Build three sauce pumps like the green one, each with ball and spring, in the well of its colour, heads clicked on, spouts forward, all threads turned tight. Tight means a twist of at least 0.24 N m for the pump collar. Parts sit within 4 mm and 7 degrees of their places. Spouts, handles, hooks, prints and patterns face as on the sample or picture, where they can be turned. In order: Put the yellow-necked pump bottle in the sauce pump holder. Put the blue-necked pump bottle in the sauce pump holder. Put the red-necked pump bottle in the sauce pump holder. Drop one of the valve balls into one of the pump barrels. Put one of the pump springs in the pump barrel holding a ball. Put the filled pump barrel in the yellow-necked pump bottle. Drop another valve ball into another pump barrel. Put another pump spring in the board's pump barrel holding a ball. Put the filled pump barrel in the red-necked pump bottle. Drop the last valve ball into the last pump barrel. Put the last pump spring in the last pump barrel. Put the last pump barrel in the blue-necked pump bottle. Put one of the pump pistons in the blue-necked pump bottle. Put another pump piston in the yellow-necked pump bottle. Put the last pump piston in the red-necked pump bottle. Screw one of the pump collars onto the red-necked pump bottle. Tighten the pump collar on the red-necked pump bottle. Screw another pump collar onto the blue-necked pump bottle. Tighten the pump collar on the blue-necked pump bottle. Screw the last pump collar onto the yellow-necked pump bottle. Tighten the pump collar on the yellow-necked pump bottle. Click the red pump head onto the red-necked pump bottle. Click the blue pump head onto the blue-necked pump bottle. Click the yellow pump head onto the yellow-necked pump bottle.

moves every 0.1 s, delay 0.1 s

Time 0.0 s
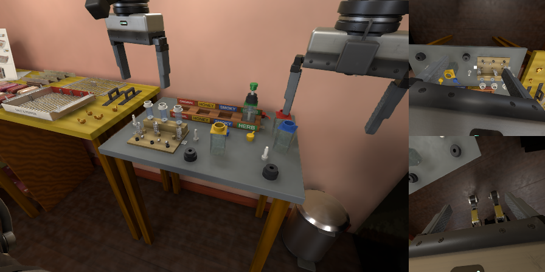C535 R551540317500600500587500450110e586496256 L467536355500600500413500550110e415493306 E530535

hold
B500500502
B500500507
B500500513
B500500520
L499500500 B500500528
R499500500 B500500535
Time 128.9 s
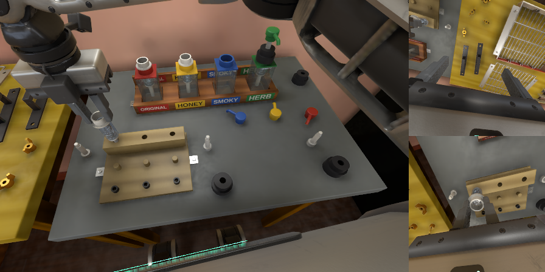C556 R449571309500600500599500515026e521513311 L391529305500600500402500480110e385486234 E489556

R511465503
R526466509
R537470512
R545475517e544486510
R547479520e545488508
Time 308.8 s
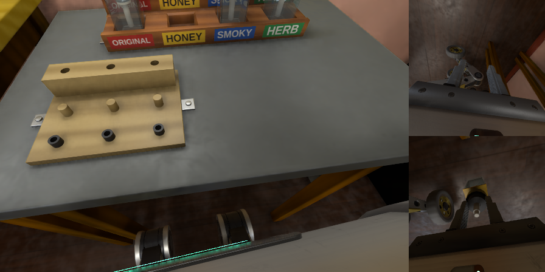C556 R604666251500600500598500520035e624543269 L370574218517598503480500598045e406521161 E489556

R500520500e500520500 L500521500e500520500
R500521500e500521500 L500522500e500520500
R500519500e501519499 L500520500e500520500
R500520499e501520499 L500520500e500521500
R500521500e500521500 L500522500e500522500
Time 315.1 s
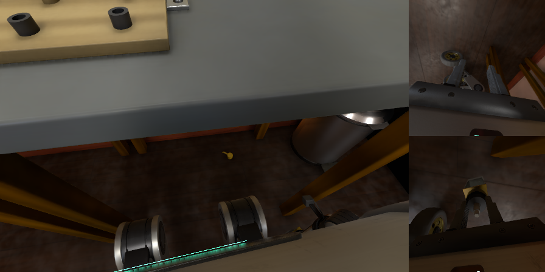C556 R582675267499600500586500551035e608572220 L370572218517598503480500598045e407522161 E489556

hold
R494500508500496499500
R487501515500493499500
R482502522500492500500
R480502524500492500500
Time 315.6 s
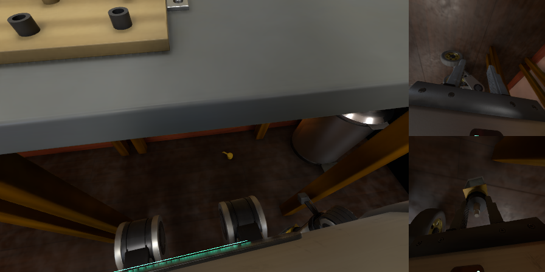C556 R580676271501600500583499555035e607575223 L370572218517598503480500598045e407522161 E489556

R479502526501494500500
R478502526501498501500
R478501527501501502500
R478500527502503502500
R480501527503504502500
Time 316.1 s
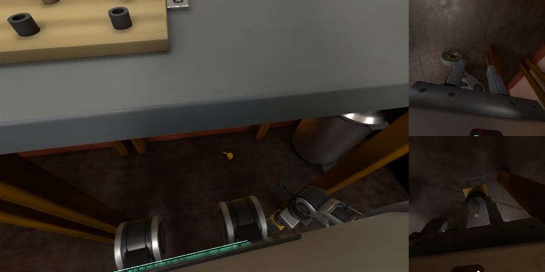C556 R569677284499600501579500561035e601584232 L370572218517598503480500598045e406522161 E489556

R480501528504505503500
R480500529506507504500
R480499530507509504500
R483500529508510504500
R485500527508509504500
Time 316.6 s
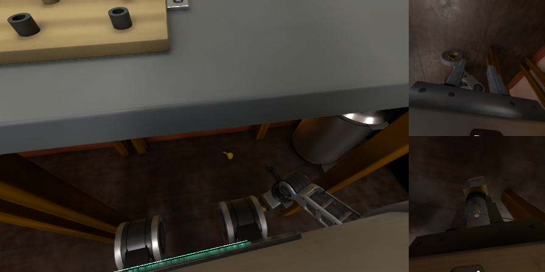C556 R557678301494599511586500550035e591592238 L370572218517598503480500598045e406522161 E489556

R490500519505506503500
R493499512503503502500
R498499506
hold
R500499500
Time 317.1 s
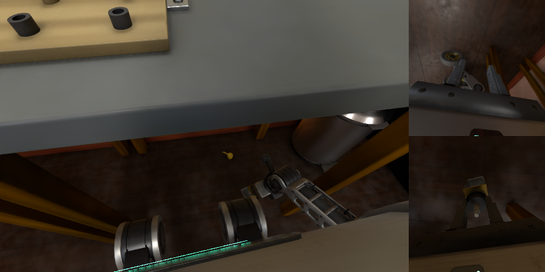C556 R553678308491598519590500543035e587594240 L370572218517598503480500598045e406522161 E489556

hold
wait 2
R496500510503502501500
R491500521506503502500
R487500534508503504500
R485500542510503505500
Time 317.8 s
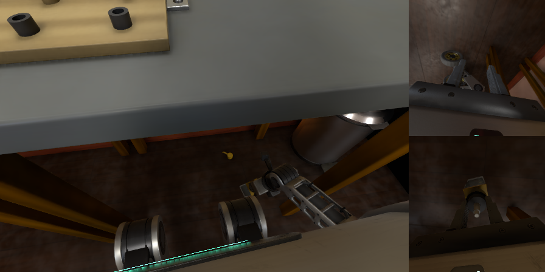C556 R551678313490597523591499541035e585595241 L370572218517598503480500598045e407522161 E489556

R484500546511503505500e488505527
R484500546511503504500e488503529
R485499547510502504500e483503528
R484499546510502504500e479503528
R485500546509502503500
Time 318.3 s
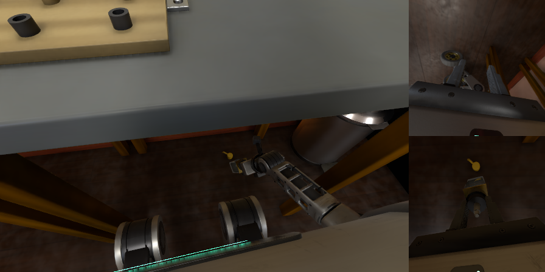C556 R542679339484589542593500536035e575598258 L370572218517598503480500598045e407522161 E489556

R485500544509502503500
R487499539508501503500
R490499531506501502500
R494499521504501501500
R496499512
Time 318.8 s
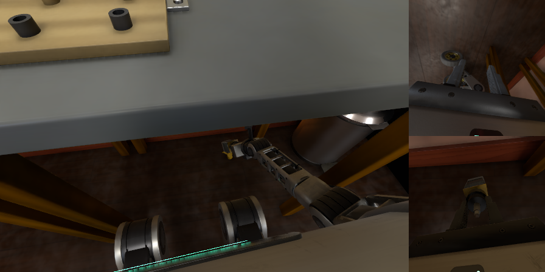C556 R535679359481582554594500534035e565596272 L370572218517598503480500598045e407522160 E489556

R499499505
R499499502
hold
hold
R500499500501500501500
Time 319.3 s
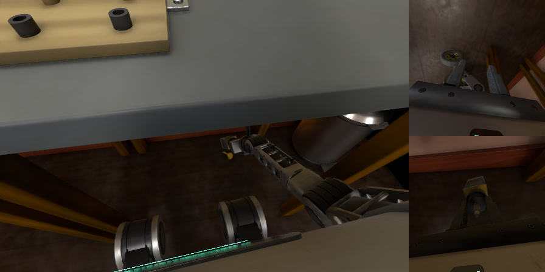C556 R534679362481581555594499533035e564596273 L370572218517598503480500598045e407522161 E489556

hold
Re506498503
Re508497506
R501503503500502500500
R501510505500506500500
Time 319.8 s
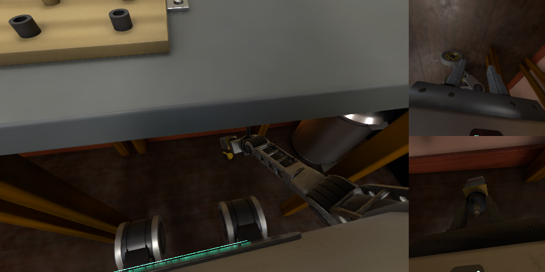C556 R534680362481581555595500532035e565595275 L370572218517598503480500598045e407522161 E489556

R501514505501508500500
R502516502501508500500
R501515499500506500500
R501513495500504500500
R503508490499502500500e501503496
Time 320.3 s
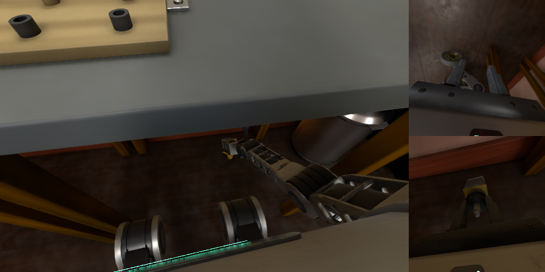C556 R535688362488581558598500521035e555593280 L370572218517598503480500598045e407522161 E489556

R504504485e513508485
R505501483498500499500e518509481
R504500482e518507483
R504499483498499500500e518505485
R504500482497499500500e516504485
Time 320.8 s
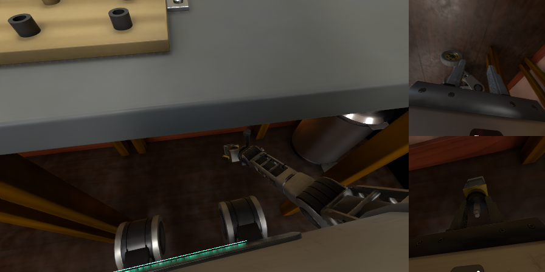C556 R537689355489583555598499520035e561596274 L370572218517598503480500598045e407522161 E489556

R504499483498498500500
R505498483498498499500
R506498483497497499500
R505498484497497499500
R505498485498498499500
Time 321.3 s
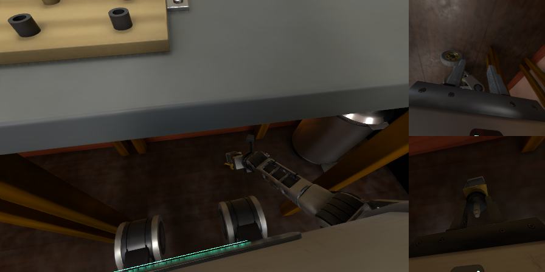C556 R540688344488586549597500525035e571597265 L370572218517598503480500598045e407522161 E489556

R504497488498498500500
R503498492
R501499497500499500500
R500500499
R500499501500500500500
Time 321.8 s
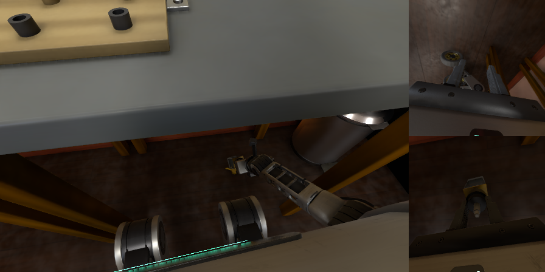C556 R541688341487587547596500527035e574597263 L370572218517598503480500598045e406522161 E489556

hold
hold
hold
R503499490498498499500
R506498480496495499500
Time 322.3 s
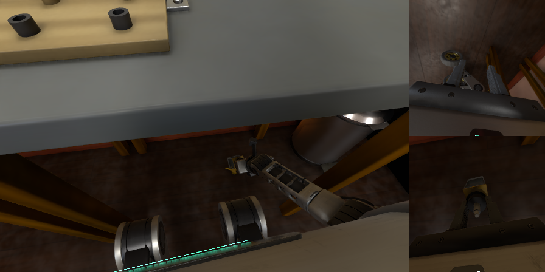C556 R541687341487587547596500527035e574597263 L370572218517598503480500598045e407522161 E489556

R509498473494494498500
R511497472493494497500
R511498470492493497500
R512498470492493497500
R512499470492494497500
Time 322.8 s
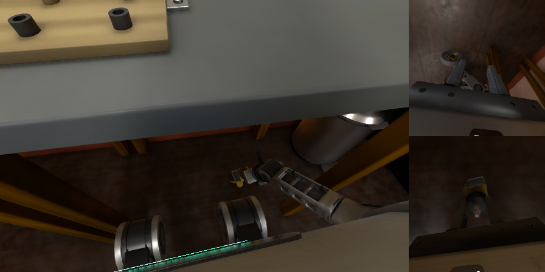C556 R547686324487594532592500539035e587594257 L370572218517598503480500598045e407522161 E489556

R513499470492494497500
R514499470492494496500
R514500471492494496500
R513500472492495496500
R513500473492495496500
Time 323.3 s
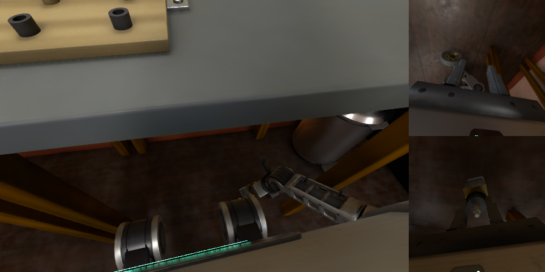C556 R554686308491598516587500549035e595590253 L370572218517598503480500598045e407522161 E489556

R510499480494496496500
R506499488496498497500
R503500494
hold
hold
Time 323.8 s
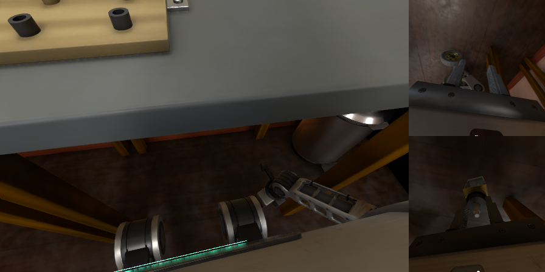C556 R557686302495599509585500552035e597588253 L370572218517598503480500598045e407522161 E489556

hold
R495499500498494501500
R490500500496487501500
R489500500496484500500
R488500499496484500500
R489499498495485501500
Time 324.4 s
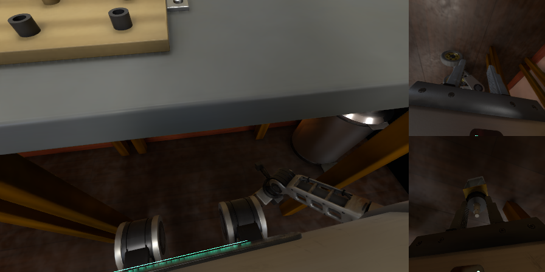C556 R553687302493600503574503567035e595589257 L370572218517598503480500598045e407522161 E489556

R490499497495485501500
R491500495495484500500
R491500494495484500500
R494499494496487500500
R496499495497491500500
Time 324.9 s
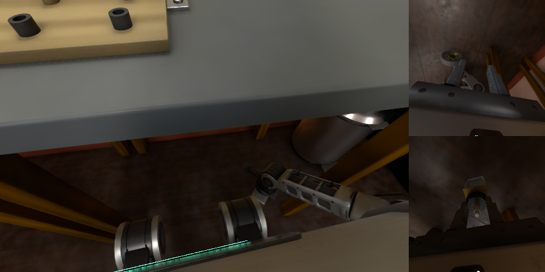C556 R549687300493599493554510583035e593589262 L370572218517598503480500598045e407522161 E489556

hold
hold
R500499499500499500500
hold
hold
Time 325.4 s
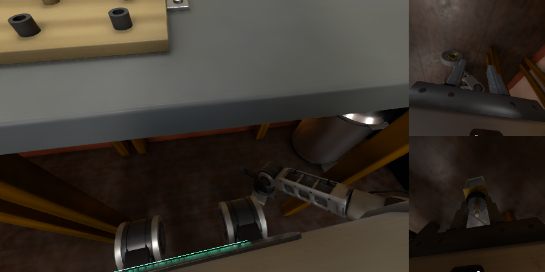C556 R548687298494599490547512587035e592589263 L370572218517598503480500598045e407522161 E489556

hold
Re502497507
R500500501e505493515
Re506490521
R500499500e505489522
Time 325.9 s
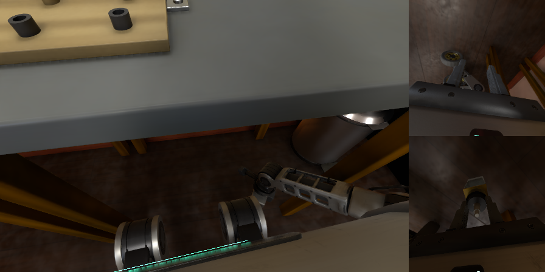C556 R547687298494599490547512588035e593588266 L370572218517598503480500598045e407522161 E489556

Re503488521
Re502489521
Re501488522 L499500500
R501500498499500500500 L500501500 B500500500
hold
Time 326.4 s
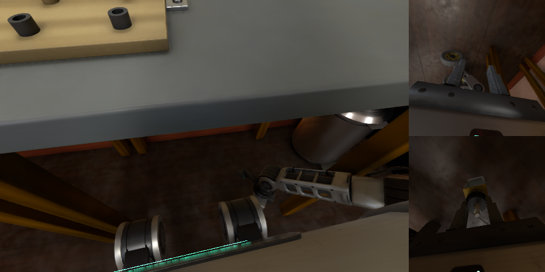C556 R547688296494599488546513588035e595584273 L370572218517598504480500598045e406521161 E489556

hold
hold
hold
hold
R499499500e499504493
Re498507486
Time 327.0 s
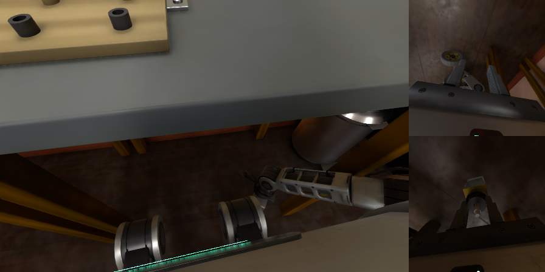C556 R548688295494599488546514588035e594585272 L370572218517598503480500598045e407522160 E489556

Re497509483
Re496509483
Re495509482
Re494509483
hold
